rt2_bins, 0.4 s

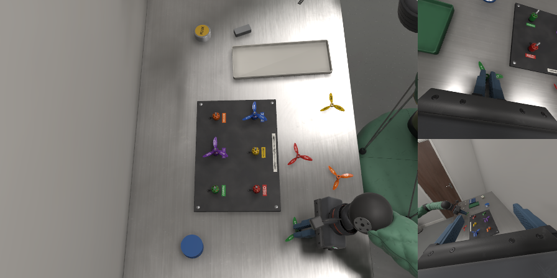R 460 -653 328, 81 57 -14, 57 -82 -4, 110. L 707 -94 23, 44 -45 -78, -72 -70 0, 9. Camera 989 9 1178, -23 -34 -91, -72 69 -8

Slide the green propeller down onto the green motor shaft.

0 128 128 128 128 128 128 0 130 120 156 128 128 128 240
